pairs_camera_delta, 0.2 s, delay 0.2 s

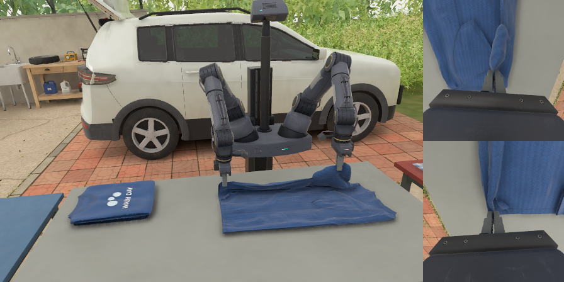R 58 185 1335, 4 88 48, 7 47 -88, 4. L 541 110 1279, 5 92 38, 6 -38 92, 4. Base. Camera 747, -5 -93 -38

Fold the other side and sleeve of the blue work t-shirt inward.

R: position x=+0 y=+11 z=-6 rotation rx=+0.8 ry=+0.4 rz=+0.2 grip=-4 | L: position x=+4 y=+34 z=-25 rotation rx=+0.0 ry=+4.2 rz=+1.7 grip=-3 | base forward=+0 left=+0 turn_left=+0.0
